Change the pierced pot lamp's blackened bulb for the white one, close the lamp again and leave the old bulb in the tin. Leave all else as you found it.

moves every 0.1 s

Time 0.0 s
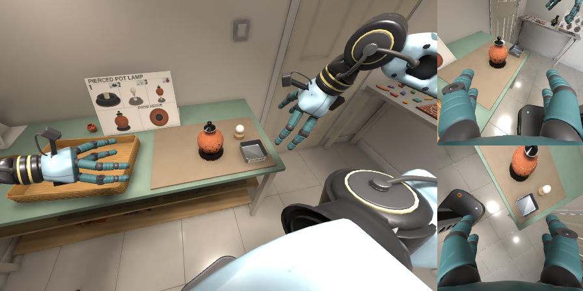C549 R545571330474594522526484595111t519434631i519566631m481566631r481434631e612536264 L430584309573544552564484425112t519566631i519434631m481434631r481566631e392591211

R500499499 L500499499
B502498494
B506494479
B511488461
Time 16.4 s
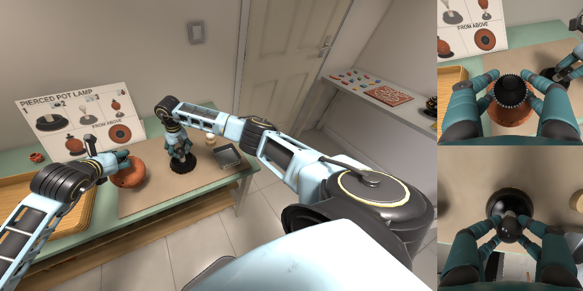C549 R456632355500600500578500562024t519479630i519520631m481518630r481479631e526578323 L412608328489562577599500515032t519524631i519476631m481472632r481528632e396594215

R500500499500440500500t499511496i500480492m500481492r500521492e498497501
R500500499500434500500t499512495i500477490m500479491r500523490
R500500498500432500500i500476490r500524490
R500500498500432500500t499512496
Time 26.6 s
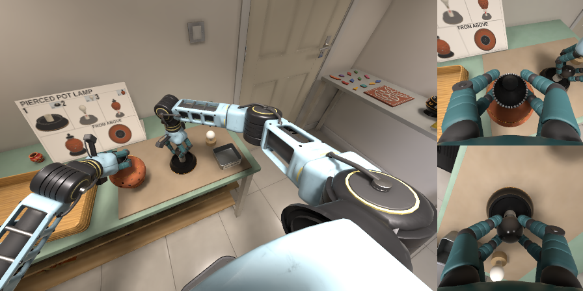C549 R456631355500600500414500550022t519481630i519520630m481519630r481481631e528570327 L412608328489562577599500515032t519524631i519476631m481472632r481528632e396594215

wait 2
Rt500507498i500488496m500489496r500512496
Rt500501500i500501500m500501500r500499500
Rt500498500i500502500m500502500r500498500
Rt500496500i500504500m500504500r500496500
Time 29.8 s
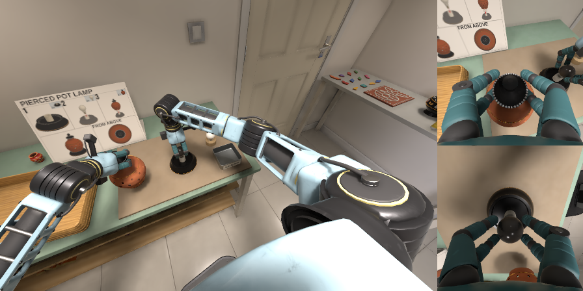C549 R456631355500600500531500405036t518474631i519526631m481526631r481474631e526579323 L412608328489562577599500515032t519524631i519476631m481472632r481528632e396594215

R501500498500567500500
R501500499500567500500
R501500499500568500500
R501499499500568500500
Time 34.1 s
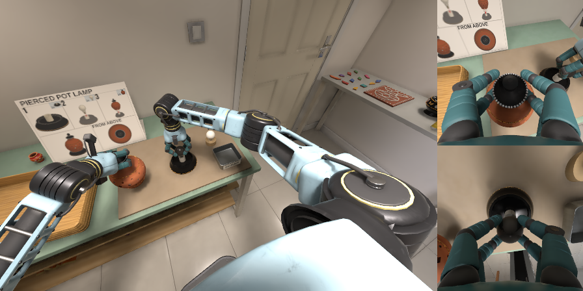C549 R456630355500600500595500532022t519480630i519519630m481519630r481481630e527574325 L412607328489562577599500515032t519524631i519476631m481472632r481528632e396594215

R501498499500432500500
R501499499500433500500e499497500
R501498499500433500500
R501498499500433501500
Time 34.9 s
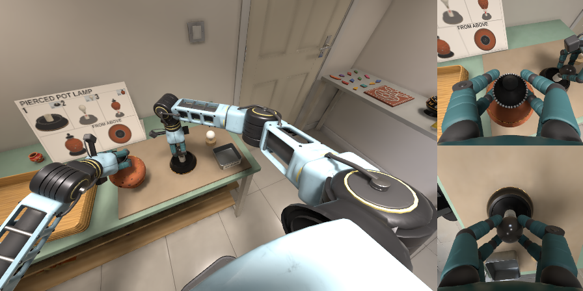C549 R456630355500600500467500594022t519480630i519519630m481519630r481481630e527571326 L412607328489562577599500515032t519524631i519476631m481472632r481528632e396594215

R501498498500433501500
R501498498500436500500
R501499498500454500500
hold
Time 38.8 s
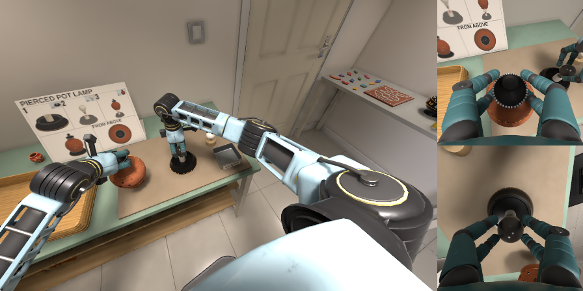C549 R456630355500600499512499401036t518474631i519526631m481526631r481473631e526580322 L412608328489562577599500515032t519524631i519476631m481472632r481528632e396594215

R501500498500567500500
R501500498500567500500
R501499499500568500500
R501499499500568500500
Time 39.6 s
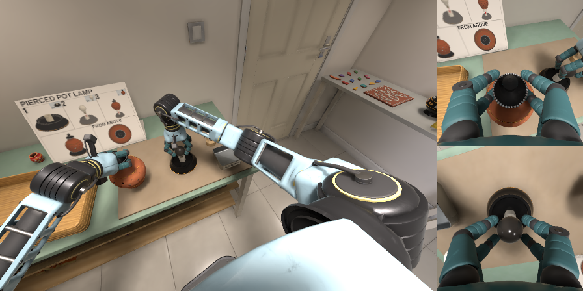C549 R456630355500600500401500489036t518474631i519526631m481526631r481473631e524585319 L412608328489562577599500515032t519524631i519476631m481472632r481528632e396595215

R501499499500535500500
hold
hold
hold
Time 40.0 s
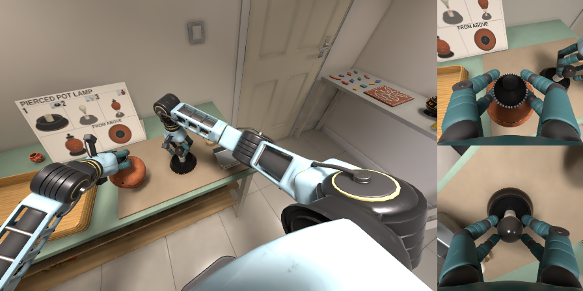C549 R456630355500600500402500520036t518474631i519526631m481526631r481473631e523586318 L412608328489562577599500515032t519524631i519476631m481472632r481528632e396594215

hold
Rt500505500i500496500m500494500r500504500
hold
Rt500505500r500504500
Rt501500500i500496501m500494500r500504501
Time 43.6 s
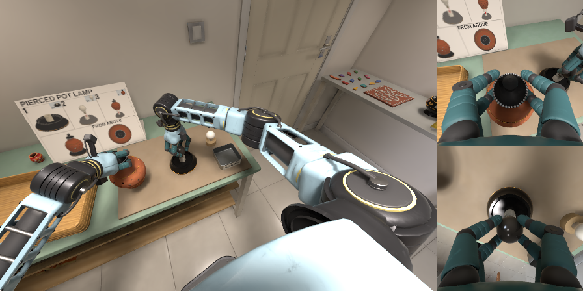C549 R456630355500600500546500589022t519480630i519519631m481519631r481480631e527572326 L412608328489562577599500515032t519524631i519476631m481472632r481528632e396594215

R501498499500433500500
R501498499500436500500
R501497499500454500500
R501496499
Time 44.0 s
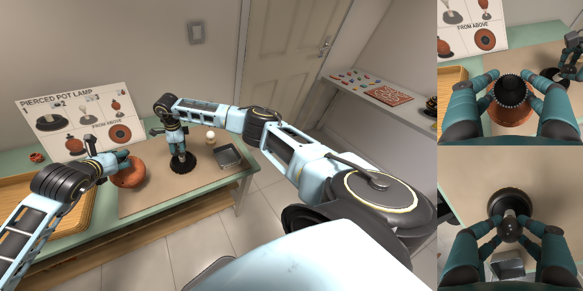C549 R456629355500600500481500598022t519480630i519519631m481519631r481481631e527571326 L412608328489562577599500515032t519524631i519476631m481472632r481528632e396595215

hold
Rt499511496i501481492m501479491r501520492
Rt499509497i501485494m501482493r501516494
hold
R501499498r501516494
Rm501482493
R501495498
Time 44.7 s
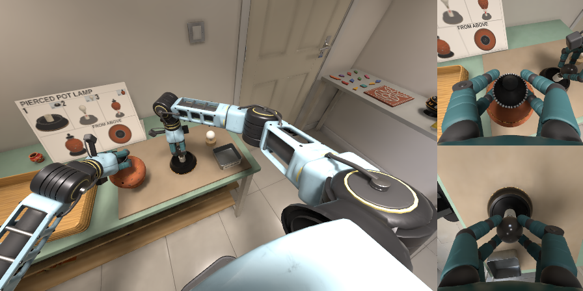C549 R456629355500600500478500597022t519480630i519519631m481519631r481480631e527571326 L412608328489562577599500515032t519524631i519476631m481472632r481528632e396595215

R502487499
R508480500500502504500
R519476501500505509500
R531478502501509514500
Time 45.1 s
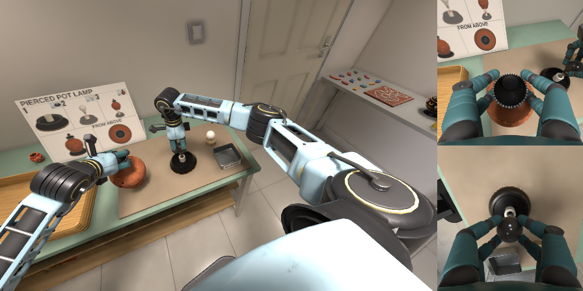C549 R458624355496600501480499598022t519480630i519519631m481519631r481480631e533570328 L412608328489562577599499515032t519524631i519476631m481472632r481528632e397595215

R540483503501511516500t499511497i501482493m501480492r501519493
R545489504501512518500t499513496i501480491m501478490r501521491
R547496504500512518500t499514495i501478490m501475489r501524490
R548500504500513518500i501478490m501475489
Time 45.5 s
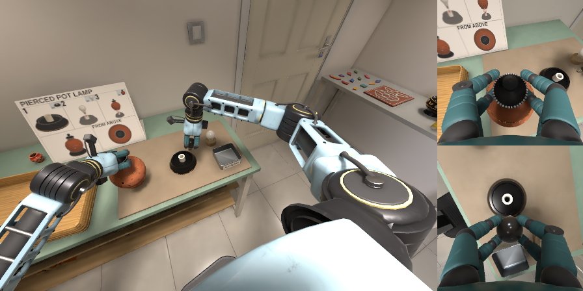C549 R471619357477597504494494600022t519480630i519518630m481519631r481480631e556571328 L412608328489562577599500515032t519524631i519476631m481472632r481528632e396595215

R549502504501513518500i501478491m501476489r501524490
R549502504501512518500m501476489
R549502504501512518500
R548502503501512518500
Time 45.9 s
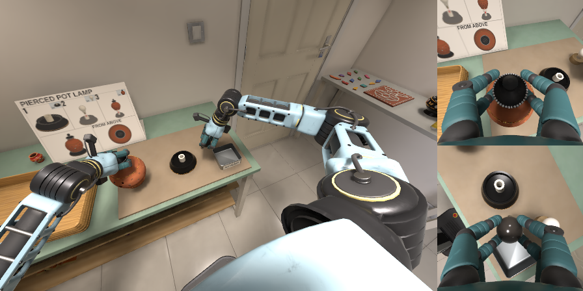C549 R487620359458590510510493599022t519480630i519518630m481519631r481480631e579568320 L412608328489562577599500515032t519524631i519476631m481472632r481528632e396594215

R548502503501512518500
R545505502501512519500
R540509502501512519500
R531516502501512518500
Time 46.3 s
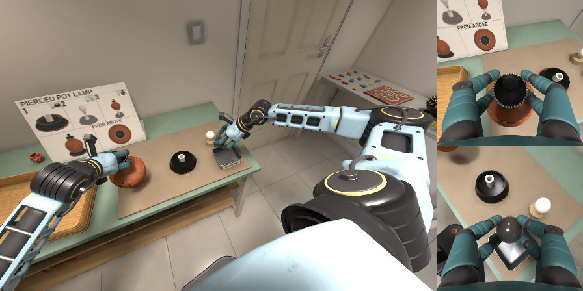C549 R502622361441579518525496597021t519480630i519518630m481519631r481480631e595558309 L412608328489562577599500515032t519524631i519476631m481472632r481528632e396595215

R521521501501511516500
R512520500501508512500t499512497i501482493m501479492r501520492
R506513500501505507500t499510497i501484494m501481493r501518493
Rt499509498i501486495m501483494r501517494
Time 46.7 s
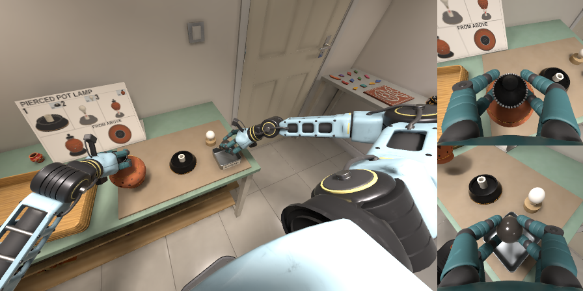C549 R507628362432568526535500594022t519480630i519518630m481519631r481480631e599555306 L412608328489562577599500515032t519524631i519476631m481472632r481528632e396594215

Ri501485495m501482493r501517494
R500500498t500510497i501485494m501482493r501517494
hold
hold
hold
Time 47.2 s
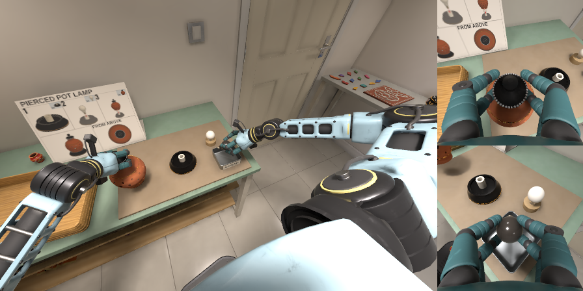C549 R507629362432568526536500593022t519480630i519519630m481519631r481480631e599555306 L412608328489562577599500515032t519524631i519476631m481472632r481528632e396595215

hold
hold
hold
R499498498
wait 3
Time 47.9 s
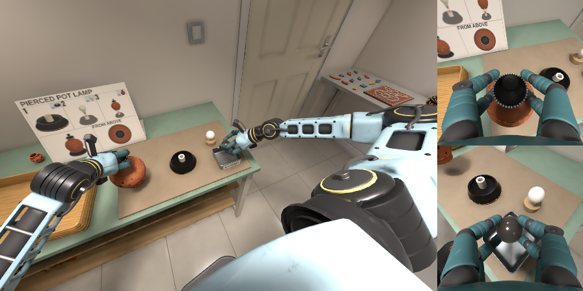C549 R507629361432568526536500593022t519480630i519519630m481519631r481480631e599555306 L412608328489562577599500515032t519524631i519476631m481472632r481528632e396595215

R496513501
R494526503
R493534503
R496532502t499511496i501483493m501480492r501519492 L500499499
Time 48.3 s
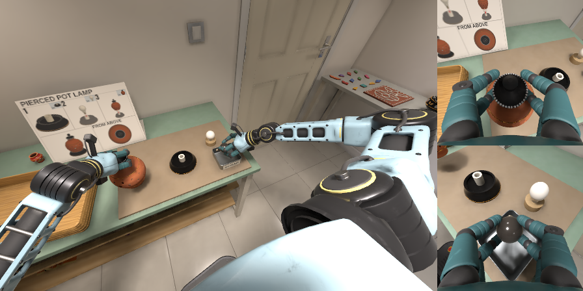C549 R505635363432568526536500593022t519480630i519519630m481519631r481480631e596560308 L412608328489562577599500515032t519524631i519476631m481472632r481528632e396595215

R499524500t499513495i501481492m501478490r501522491
R500516499t499514495i501478491m501475489r501524490
R501508498t499511496i501482492m501479491r501520492
R500503498t499509497i501485494m501482493r501517494
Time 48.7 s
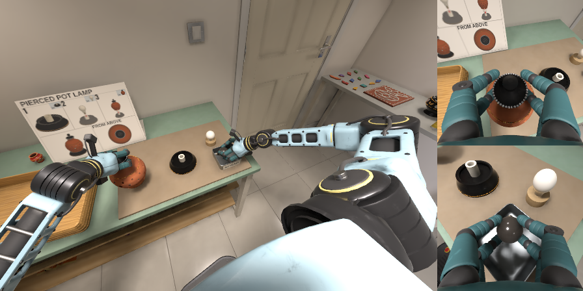C549 R505642363432568526536500593021t519480630i519518630m481519631r481480631e594564309 L412608328489562577599500515032t519524631i519476631m481472632r481528632e396595215

Ri501485494m501482493r501517494
Ri501485494m501482493r501517493
Ri501485494m501482493r501517493
Ri501485494m501482493r501517493
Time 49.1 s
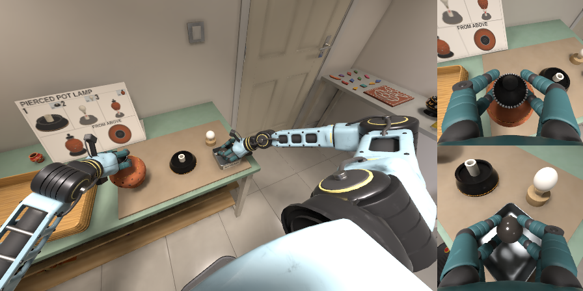C549 R505643363432568526536500593022t519480630i519518630m481519631r481480631e594564309 L412608328489562577599500515032t519524631i519476631m481472632r481528632e396595215

Rt500505499i501493498m501491497r501509497
Rt500501500i500501500m500501500r500500501
Rt500498500i500502500m500502500r500498500
Rt500496500i500504500m500504500r500496500
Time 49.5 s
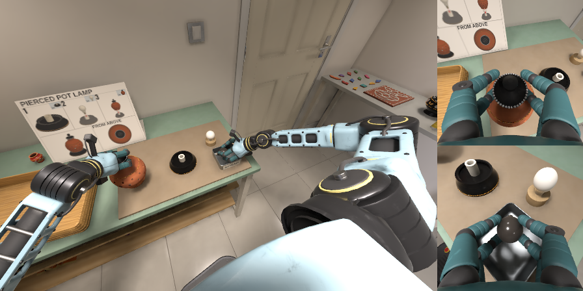C549 R505643363432568526536500593025t519479630i519520631m481521631r481479631e594564309 L412608328489562577599500515032t519524631i519476631m481472632r481528632e396595215

Rt500492500i500507500m500508500r500493500
Rt499492500i500509500m500508500r500492500
Rt499496500i500506500m500505500r500495500
Rr500498500
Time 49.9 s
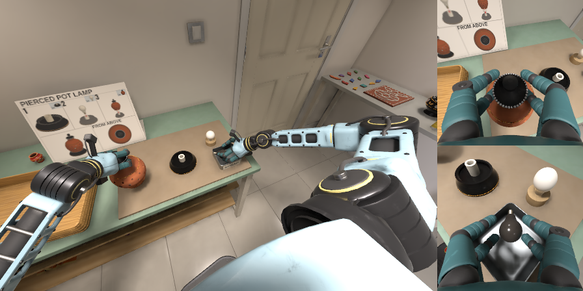C549 R505643363432568526536500593041t519471630i519528631m481528631r481471631e594564309 L412608328489562577599500515032t519524631i519476631m481472632r481528632e396595215

R501491498
R504477498
R503464502500501500500t500500501
R500458510500505500500
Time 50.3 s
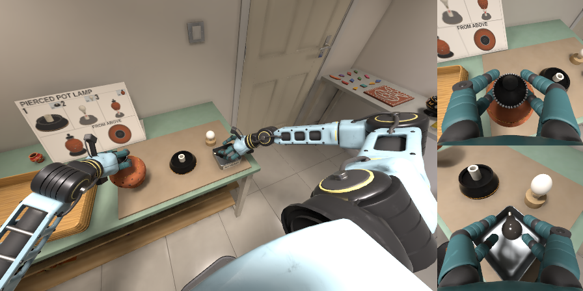C549 R506637363432568527536500593041t518471631i519529631m481529631r481471631e596561308 L412608328489562577599500515032t519524631i519476631m481472632r481528632e396595215

R491465522501510501500
R482481535501516502500
R477494542502519503500
R477502540501518502500
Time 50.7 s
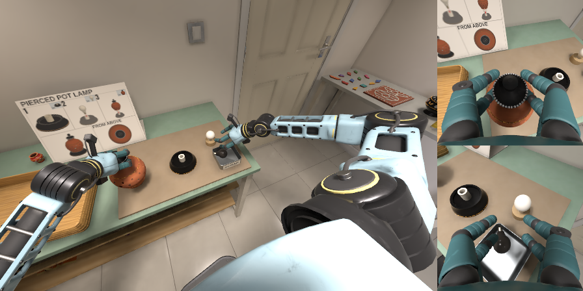C549 R501629373436567537550500587041t518471631i519529631m481529631r481471631e594563310 L412608328488562577599500515032t519524631i519476631m481472632r481528632e396595215

R483503529501514502500
R490501516
hold
R499499500501501500500
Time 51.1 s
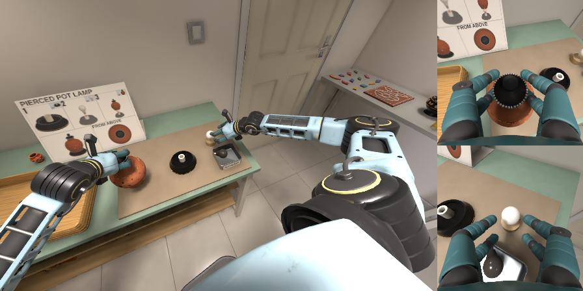C549 R497630381439566544560501580041t518471631i519529631m481529631r481471631e589568313 L412608328489562577599500515032t519524631i519476631m481472632r481528632e396595215

R500499499
hold
hold
hold
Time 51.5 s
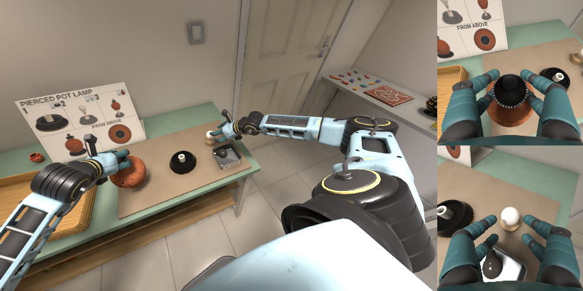C549 R497630381440566545560500580041t518471631i519529631m481529631r481471631e589569313 L412608328489562577599500515032t519524631i519476631m481472632r481528632e396595215

hold
R493506502t500497500i500503500m500503500r500497500
R487513507
R482518511m500503500
R482519512
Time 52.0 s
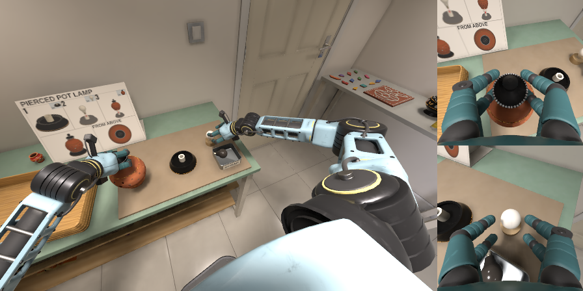C549 R493633384439566545560500580046t518469631i519531631m481531631r481469631e585572315 L412608328488562577599500515032t519524631i519476631m481472632r481528632e396595215

R483518511
R485515509
R490509505
R495504502
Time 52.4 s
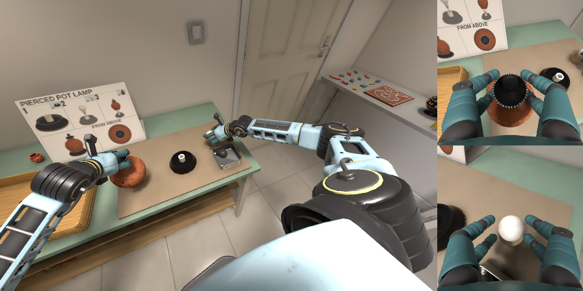C549 R488639387439566545560501580047t518468631i519532631m481532631r481469631e578578317 L412608328489562577599500515032t519524631i519476631m481472632r481528632e396595215

hold
hold
hold
hold
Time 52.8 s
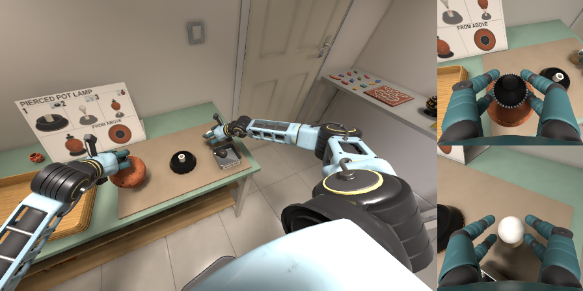C549 R488639388439566545560500580047t518468631i519532631m481532631r481469631e578578317 L412608328489562577599500515032t519524631i519476631m481472632r481528632e396595215

hold
Rt500502500i500499501m500499500r500501500
Rt500505500i500495501m500495500r500505500
Rt500506500i500495500
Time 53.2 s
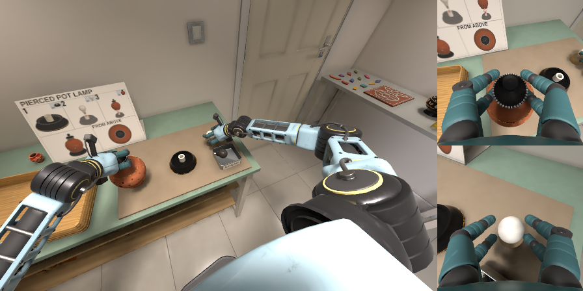C549 R488639388440566545560500580044t518470631i519531631m481531631r481469631e578578317 L412608328489562577599500515032t519524631i519476631m481472632r481528632e396595215

Rt500506500i500495500m500495500r500505500
Rt500506500i500494500m500495500r500506500
Rt500506500m500495500r500506500
Rt500506500i500494500m500495500r500506500
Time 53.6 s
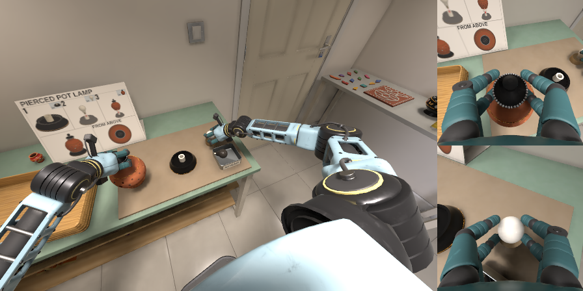C549 R488639388440566545560500580030t518478631i519524631m481525631r481476631e578578317 L412608328489562577599500515032t519524631i519476631m481472632r481528632e396595215

Rt500506500i500494500m500495500r500506500
Rt500501500i500494500m500500499r500506500
R500499498t500503499i500497499m500498499r500502499
Rt500507497i500491497m500491497r500507497
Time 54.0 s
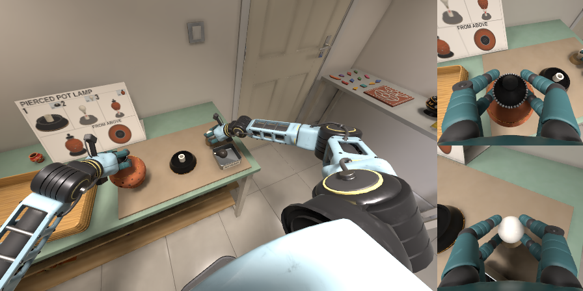C549 R488639388440566545560500580026t519479632i519522632m481524631r481480632e578578317 L412608328489562577599500515032t519524631i519476631m481472632r481528632e396595215

Rt500511496i500485494m500484495r500513495
Rt500513495i500482493m500481494r500516494
R500493499t500512496
R500484499m500483495
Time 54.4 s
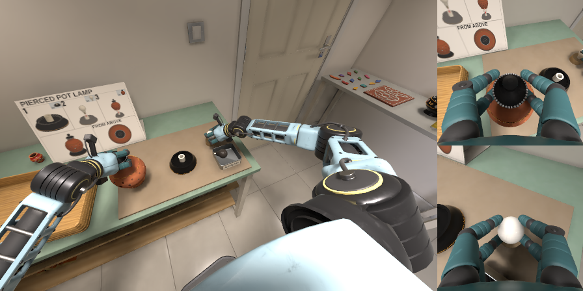C549 R488639388440566545560500580022t519481631i519520631m481522631r481481630e578578317 L412608328489562577599500515032t519524631i519476631m481472632r481528632e396595215

R498475497501497500500t500510497i500486495m500486496r500512496
R495470493500492500500t499508498i500488496m500489497r500510497
R492469490500486500500
R488469487500481500500
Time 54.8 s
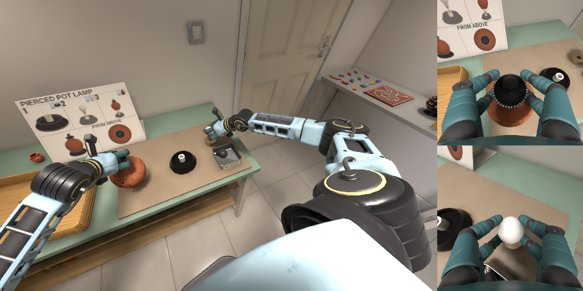C549 R487631386437566541554500584023t519481631i519520631m481522631r481481631e580574318 L412608328489562577599500515032t519524631i519476631m481472632r481528632e396595215

R485474484500479500500t500510497i500486496m500487496r500512496
R482479481500477500500t500511496i500485495m500485495r500514495e493496506
R479486478500477500500t500512496i500483494m500483495r500515495
R477491476500477501500
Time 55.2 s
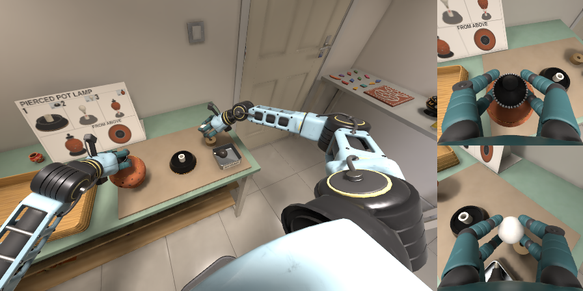C549 R481623380429566524531500595022t519482631i519520631m481522631r481481631e579572319 L412608328489562577599500515032t519524631i519476631m481472632r481528632e396594215

R475496473500477501500
R475497473500477501500t499509497i500485495m500486496r500512496
R475498473500477500500t499508498i500488496m500489497r500510497
R475499473500477500500
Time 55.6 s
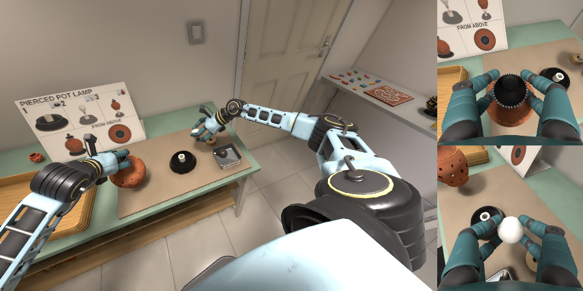C549 R473622371425566504505500600023t519481631i519521631m481522631r481481631e573575321 L412608328488562577599500515032t519524631i519476631m481472632r481528632e396594215

R474499473500478500500
R474499473500478500500
R474499474500478500500
R475499474500478500500
